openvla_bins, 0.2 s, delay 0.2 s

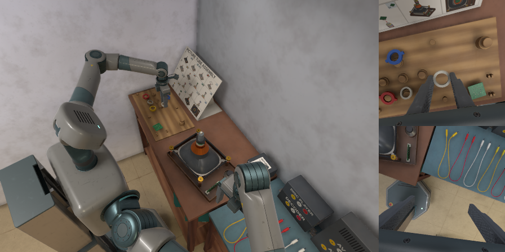R 147 293 759, -2 65 76, 63 60 -50, 128. L -160 -147 1485, -2 64 77, 40 71 -58, 39. Base. Camera 1144, 2 -65 -76

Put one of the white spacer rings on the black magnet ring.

128 128 128 128 128 128 255 144 136 96 128 128 128 65 128 128 128
